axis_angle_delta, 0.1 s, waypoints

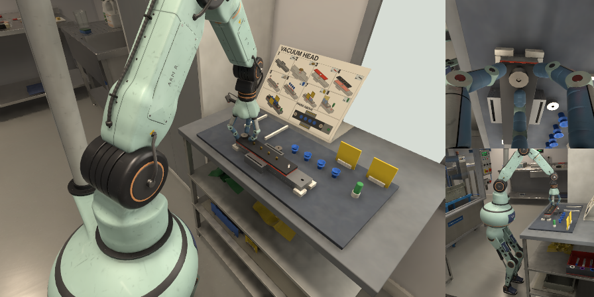R 434 152 71, 0 1 -100, 90 -45 0, 41, tips 0 -29 147, 25 14 146, -25 14 146. Base. Camera -92 -391 597, 48 62 -62, 78 -62 -2

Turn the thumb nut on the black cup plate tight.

position: -0.1 0.0 0.0; rotation: 0.00 0.00 1.00 28.5; gripper: 4.2; thumb: 0.0 -0.1 -0.1; index: 0.0 0.0 0.0; middle: -0.1 0.0 0.0
base: -0.1 0.0 0.0
